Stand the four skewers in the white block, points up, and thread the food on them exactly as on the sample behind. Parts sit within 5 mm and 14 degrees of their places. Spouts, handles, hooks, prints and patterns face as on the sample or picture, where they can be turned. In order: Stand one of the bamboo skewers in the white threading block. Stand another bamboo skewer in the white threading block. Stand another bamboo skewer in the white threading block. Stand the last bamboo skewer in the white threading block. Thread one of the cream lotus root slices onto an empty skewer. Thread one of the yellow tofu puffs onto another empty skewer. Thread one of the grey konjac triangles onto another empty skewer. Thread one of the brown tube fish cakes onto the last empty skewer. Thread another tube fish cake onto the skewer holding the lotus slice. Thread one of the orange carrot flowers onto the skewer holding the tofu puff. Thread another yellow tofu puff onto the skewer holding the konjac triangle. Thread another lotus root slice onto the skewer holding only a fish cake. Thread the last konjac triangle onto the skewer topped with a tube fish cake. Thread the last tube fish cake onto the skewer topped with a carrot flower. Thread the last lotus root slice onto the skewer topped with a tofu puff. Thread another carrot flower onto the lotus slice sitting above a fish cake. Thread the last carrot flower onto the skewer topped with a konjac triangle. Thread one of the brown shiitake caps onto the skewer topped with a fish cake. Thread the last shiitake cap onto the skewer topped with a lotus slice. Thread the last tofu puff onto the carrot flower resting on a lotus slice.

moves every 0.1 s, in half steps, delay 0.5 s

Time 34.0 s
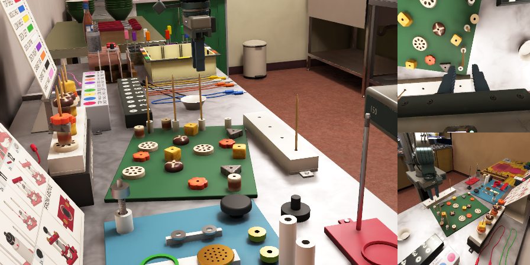C520 R497560532500600500479500598030e573463510

R500546500
R502530501
R502514501
hold
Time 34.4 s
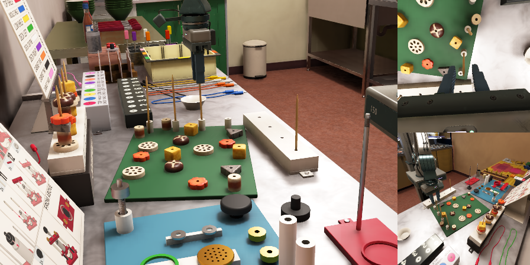C520 R496571532500600500479500598030e568467510

hold
R500500500500500500470
hold
hold
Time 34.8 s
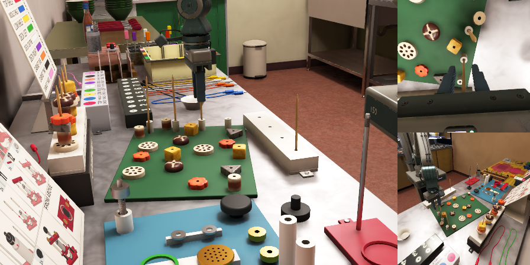C520 R497580532500600500479500598030e565470511

hold
hold
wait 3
R500496500
R500486500
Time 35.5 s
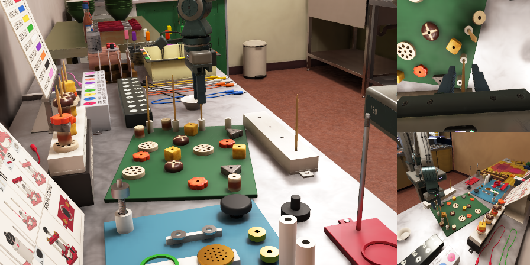C520 R496580532500600500479500598004e565470511

R500472500
R503456497
R508450494
R528456479
R550470461
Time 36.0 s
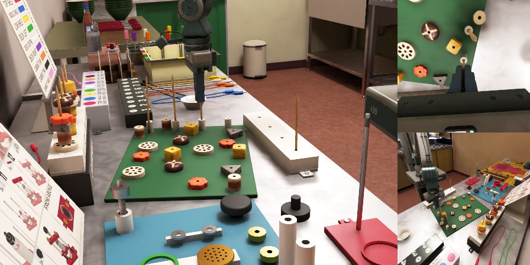C520 R496578532500600500479500598003e566469511

R567482444
R578492437
R582498435
R583498434
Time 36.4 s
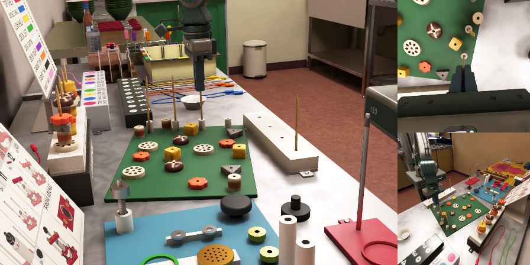C520 R498570530500600500479500598004e571464510

R582498432
R580498434
R577500439
R570500444
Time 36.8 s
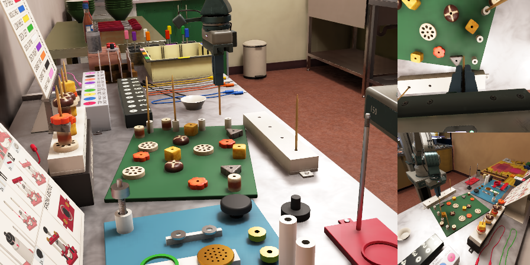C520 R513567518500600500479500598004e584455504

R554498456
R537498471
R517500486
hold
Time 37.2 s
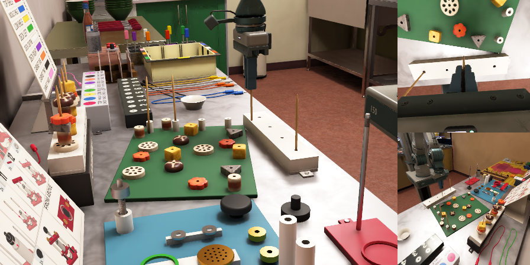C520 R532566502500600500479500598004e598448501

hold
hold
R504512501
R506524502
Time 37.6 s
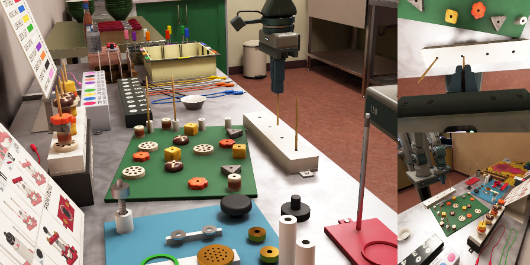C520 R541566495500600500479500598004e604446500

R506530502
R503530500
R501526498
R500524500
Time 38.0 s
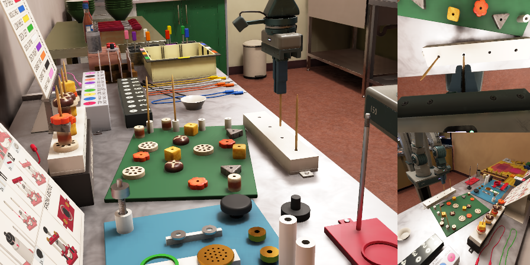C520 R541566495500600500479500598004e603446500

R502524501e482508488
R502524501
R500522500
R500518500
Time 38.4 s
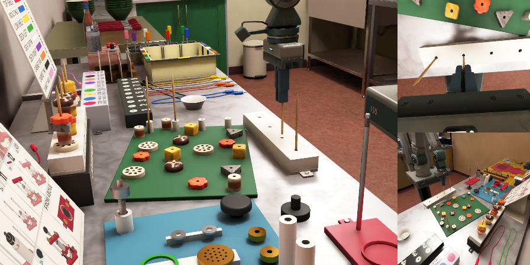C520 R542573495500600500479500598004e599448499

R500512500
hold
hold
R500500500500500500526
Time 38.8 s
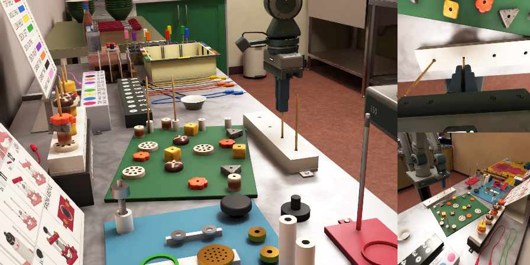C520 R542578495500600500479500598004e595450497

hold
hold
hold
R497498500
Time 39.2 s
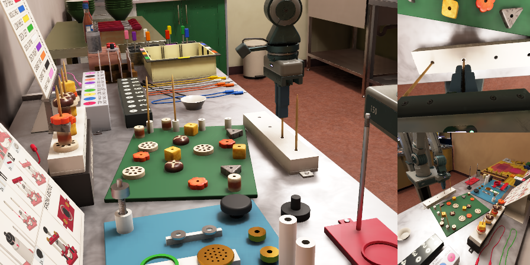C520 R542580495500600500479500598004e594450496

R487488497
R471476497
R450466508
R428460524
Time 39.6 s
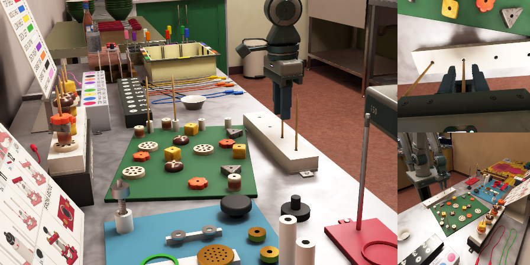C520 R542580495500600500479500598030e594450496

R417462541
R413466552
R410470558
R412472560
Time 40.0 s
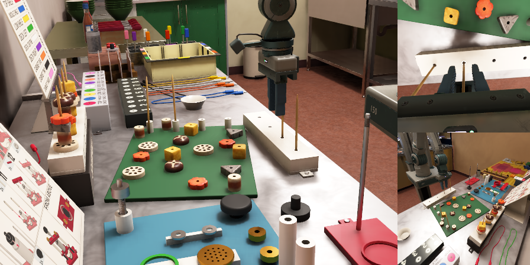C520 R534574496500600500479500598030e594450497

R412472560
R412470560
R412472560
R412476560
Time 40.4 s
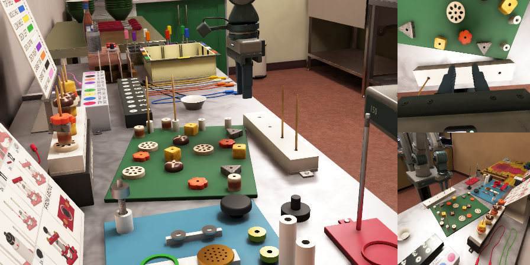C520 R517568506500600500479500598030e586454500

R413484558
R420492553
R437498542
R459500528
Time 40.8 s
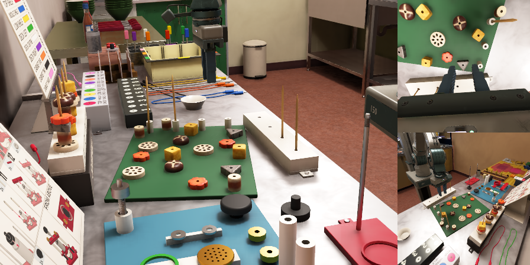C520 R498561519501600500479500598030e574462505

R480500512
hold
R500498500
hold
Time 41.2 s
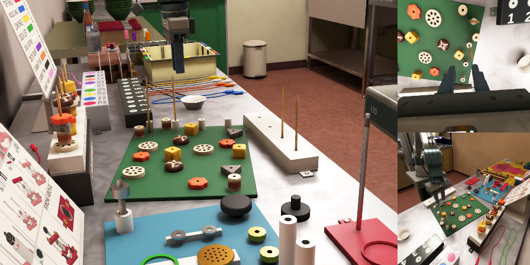C520 R480559531501600500479500598030e562473511

hold
hold
R503512500
R506528499
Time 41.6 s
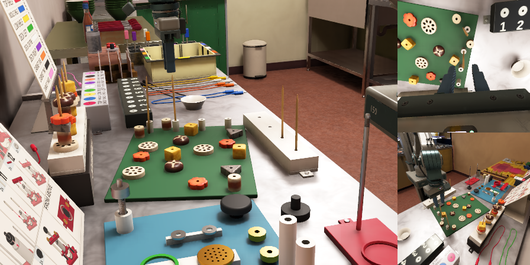C520 R479559532500600500479500598030e561475512

R504548498
R503562500
R503568500
R500562500
R500546500
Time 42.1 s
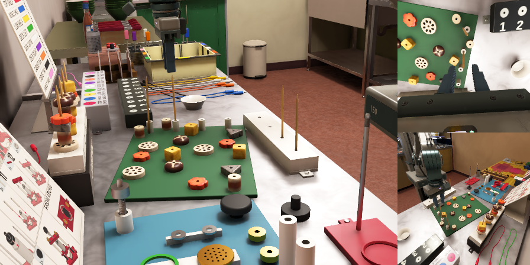C520 R479561532500600500479500598030e560475512

R500530500
R501514498
R500504500
hold
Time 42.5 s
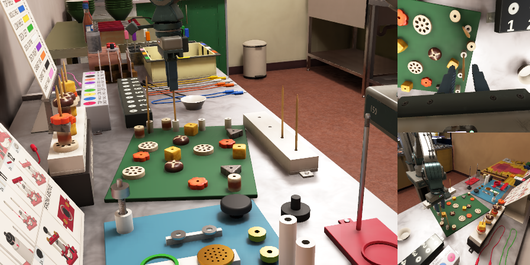C520 R480574532500600500479500598030e557480512

R500500500500500500470
hold
hold
hold
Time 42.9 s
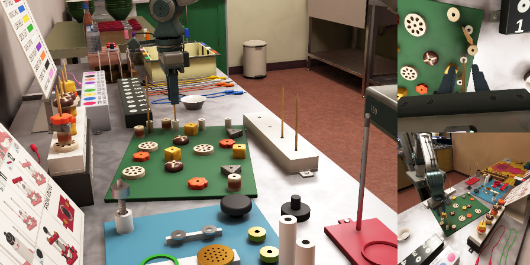C520 R480580532500600500479500598030e556481512

R500496500
R500484500
R500470500
R503456500
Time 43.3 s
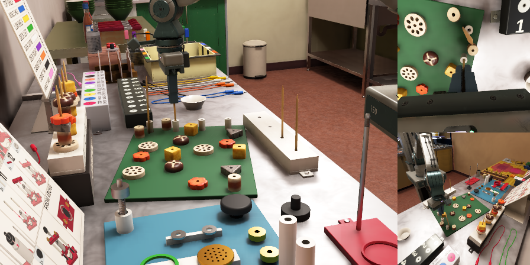C520 R480580532500600500479500598004e556481512

R510448498
R536456488
R563468480
R587482473e563436477
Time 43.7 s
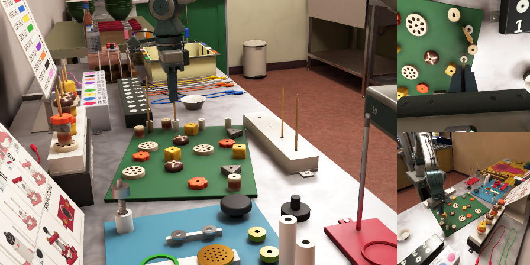C520 R480576532500600500479500598004e557480512

R599492471e569438476
R605498467e571442480
R605498467
R604498469
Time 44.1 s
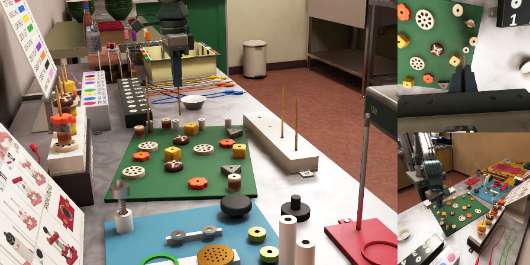C520 R489567529500600500479500598004e564471510

R602498467
R598500469
R591500471
R569498479
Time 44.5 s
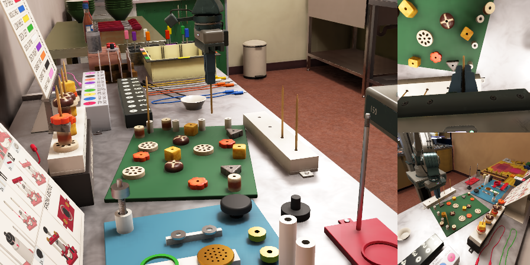C520 R512566522500600500479500598004e580458506

R547498487
R522500495
hold
hold
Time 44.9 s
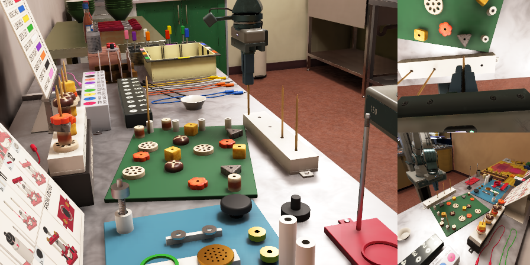C520 R532566515500600500479500598004e596449504

R503512500
R508526499
R507530501
R504530501
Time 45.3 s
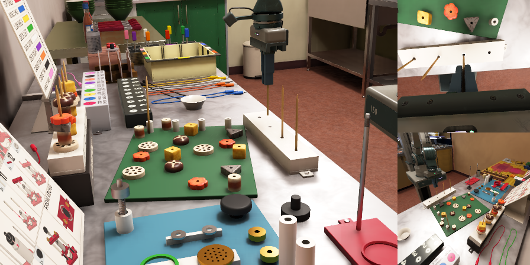C520 R537566514500600500479500598004e600447504

R502526501
R500524500
R500524500
R500524500
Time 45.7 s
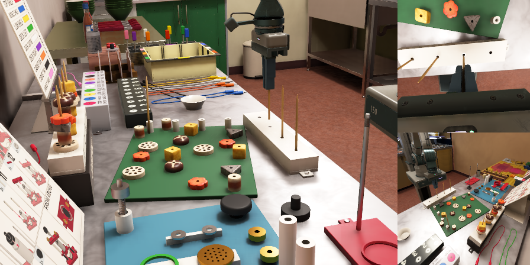C520 R538570514500600500479500598004e598448504

R500522500
R500520500
R500512500
hold
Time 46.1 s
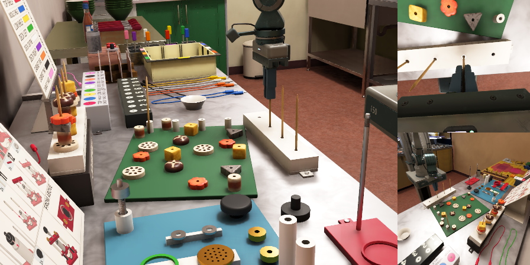C520 R538576514500600500479500598004e594450504

hold
R500500500500500500526
hold
hold
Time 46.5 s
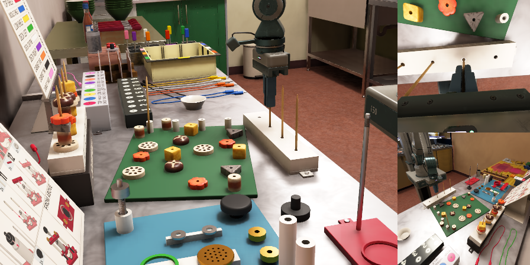C520 R538580514500600500479500598004e591451504

hold
R500498500
R488490498
R475480495
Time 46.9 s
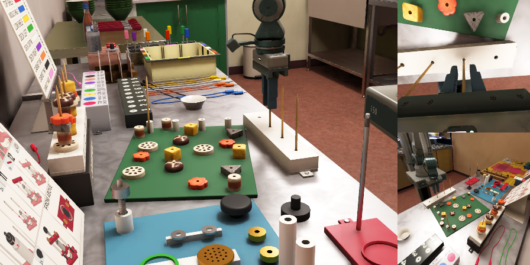C520 R538580514500600500479500598030e591451504

R454470499
R434462505
R419464513
R411470520
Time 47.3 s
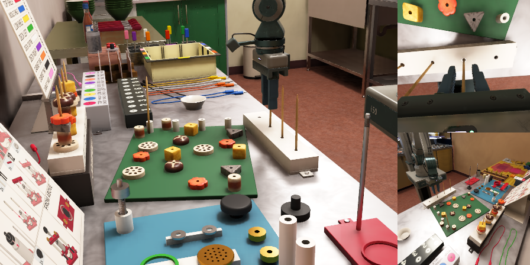C520 R536579514500600500479500598030e591451504

R407474525
R407474525
R409474526
R407474525
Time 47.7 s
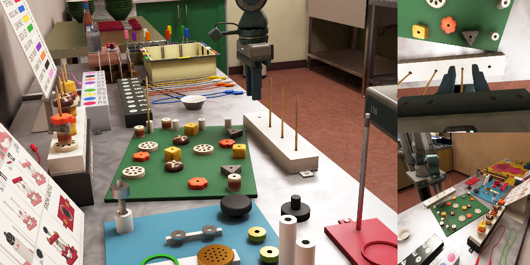C520 R521571515500600500479500598030e587453504

R406476526
R406476526
R406478526
R406480526
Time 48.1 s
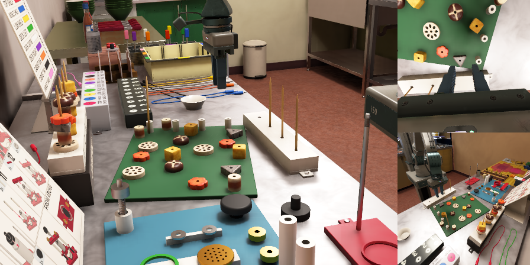C520 R504566520501600500479500598030e576460506

R410488524
R417494522
R436498517
R460500511
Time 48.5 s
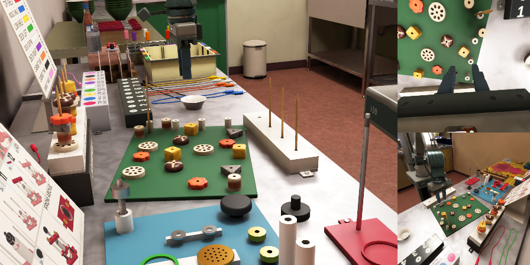C520 R483561526501600500479500598030e564471509

R481498505
R493498502
hold
hold
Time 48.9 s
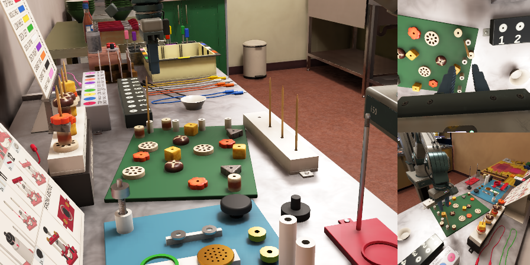C520 R465559531501600500479500598030e551488514

R498512499
R495526496
R495548496
R497564497
R500566500
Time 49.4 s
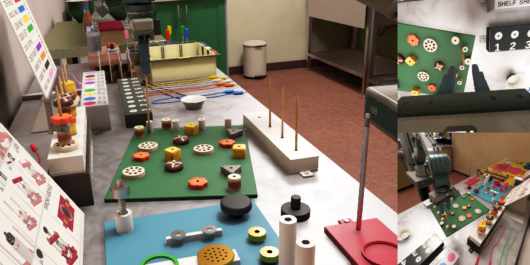C520 R464559532500600500479500598030e550491515

R500560500
R500546500
R500530500e495510493
R500514500e499504494
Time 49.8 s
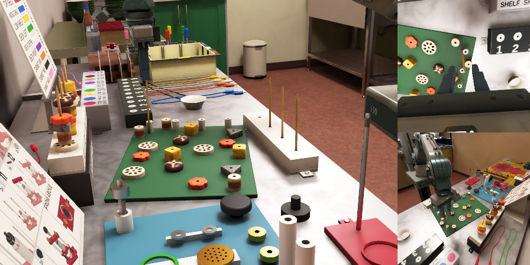C520 R463569531501600500479500598030e548495514

Re500502497
hold
R500500500500500500470
hold
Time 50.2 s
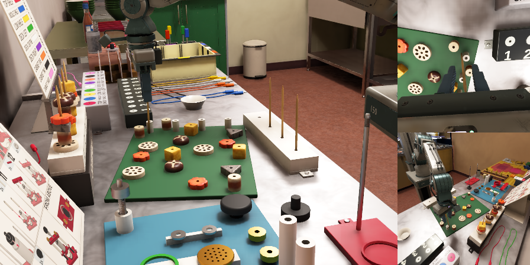C520 R463579531500600500479500598030e546498514

hold
hold
R502498501
R502486501
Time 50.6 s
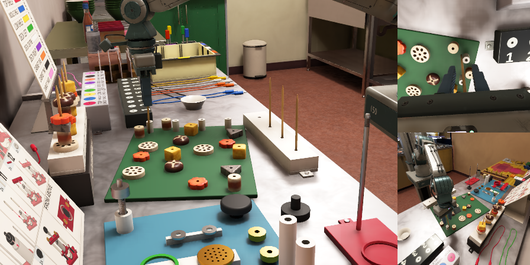C520 R463580531500600500479500598021e546498514

R502470501500500500500
R503454500
R510448500
R536456501
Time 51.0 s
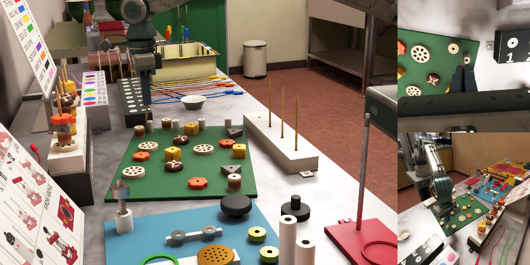C520 R463579531500600500479500598003e546498514

R567470501
R591482503
R604492503
R607498503
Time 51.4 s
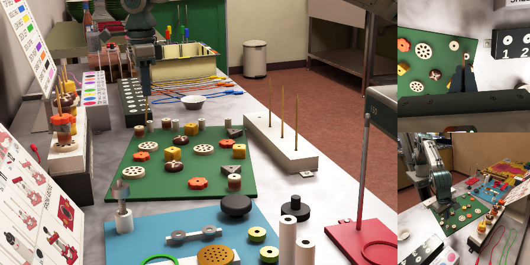C520 R464571531500600500479500598003e548494514

R608498504
R608498504
R608498504
R608500504
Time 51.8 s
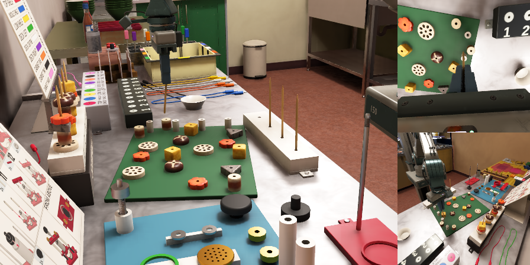C520 R482567532499600500479500598003e561474511

R607500505
R603500504
R594498502
R571498502
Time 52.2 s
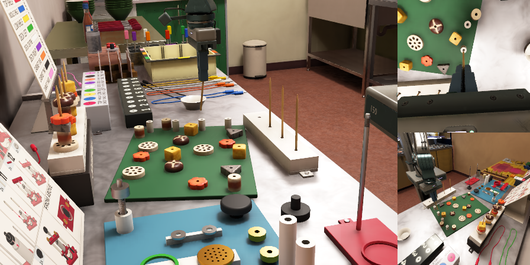C520 R508566532500600500479500598003e577460511

R548500501
R523500501
hold
R500500500
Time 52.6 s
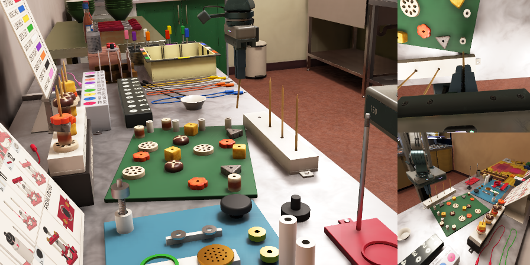C520 R529566533500600500479500598003e592451511

hold
R500502500
R502510501501500493500
R503522503503500484500
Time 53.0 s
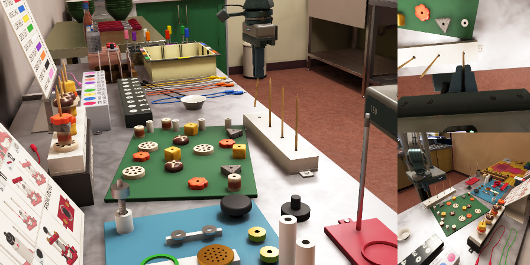C520 R534566533500600500479500598003e596449511

R502530501504500483500
R500532500504500485500
R500528500
R500526500e479512493
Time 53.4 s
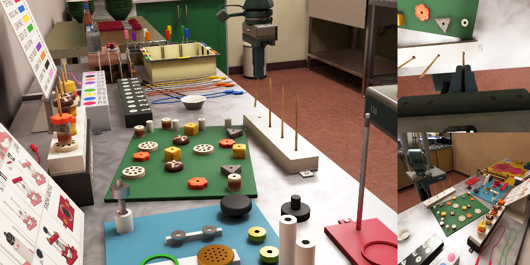C520 R534567533502600500479500598003e595450511

R503524500
R500526500
R500524500
R500520500
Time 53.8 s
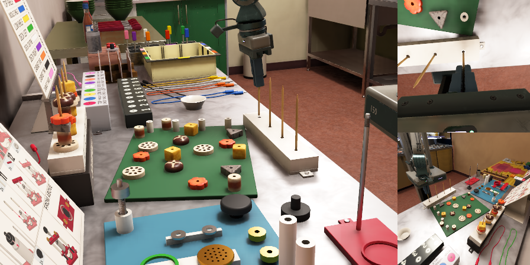C520 R534574533513599503479500598003e586454510

R500512500
hold
hold
R500500500
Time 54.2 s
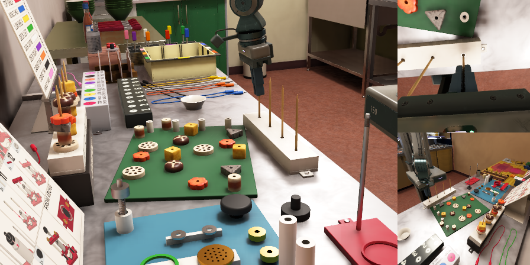C520 R534579533512599503479500598003e583456510

hold
hold
hold
R500500500500500500526
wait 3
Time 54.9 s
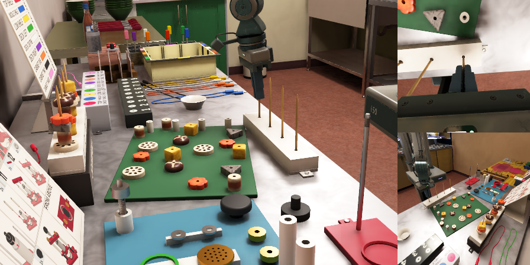C520 R534580533512599503479500598003e582456510

R496496499
R484488497
R472484490500500500529
R459484477500498500500
R447490461499496502500
